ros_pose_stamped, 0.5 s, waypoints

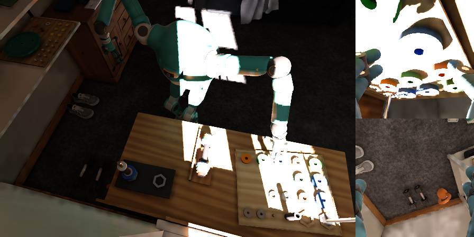R 224 -434 190, 0 -1 -100, 0 100 -1, 126, tips 0 -75 146, 12 74 147, -12 74 147. L 210 770 67, 13 45 -88, -98 18 -6, 88, tips 0 53 146, 12 -52 146, -12 -51 146. Base. Camera 793 528 1181, -37 -30 -88, -56 83 -4
right_pose: {position: {x: 0.2243, y: -0.4342, z: 0.1903}, orientation: {x: 0.000, y: -1.000, z: 0.006, w: 0.002}}
right_gripper: {position: 0.1261}
right_thumb: {thumb_x: 0.0000, thumb_y: -0.0749, thumb_z: 0.1456}
right_index: {index_x: 0.0115, index_y: 0.0737, index_z: 0.1467}
right_middle: {middle_x: -0.0115, middle_y: 0.0737, middle_z: 0.1467}
left_pose: {position: {x: 0.2099, y: 0.7698, z: 0.0670}, orientation: {x: -0.627, y: 0.741, z: 0.133, w: 0.202}}
left_gripper: {position: 0.0875}
left_thumb: {thumb_x: 0.0000, thumb_y: 0.0531, thumb_z: 0.1456}
left_index: {index_x: 0.0115, index_y: -0.0517, index_z: 0.1465}
left_middle: {middle_x: -0.0115, middle_y: -0.0513, middle_z: 0.1462}
base: {forward: 0.0000, left: 0.0000, turn_left: 0.000}

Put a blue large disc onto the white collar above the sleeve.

right_pose: {position: {x: 0.2249, y: -0.4348, z: 0.1899}, orientation: {x: 0.000, y: -1.000, z: 0.005, w: 0.002}}
right_index: {index_x: 0.0115, index_y: 0.0736, index_z: 0.1468}
right_middle: {middle_x: -0.0115, middle_y: 0.0736, middle_z: 0.1468}
left_pose: {position: {x: 0.2105, y: 0.7696, z: 0.0672}, orientation: {x: -0.627, y: 0.741, z: 0.134, w: 0.202}}
left_gripper: {position: 0.0880}
left_thumb: {thumb_x: 0.0000, thumb_y: 0.0530, thumb_z: 0.1455}
left_index: {index_x: 0.0115, index_y: -0.0520, index_z: 0.1463}
left_middle: {middle_x: -0.0115, middle_y: -0.0518, middle_z: 0.1461}
base: {forward: -0.0060, left: 0.0088, turn_left: 0.000}
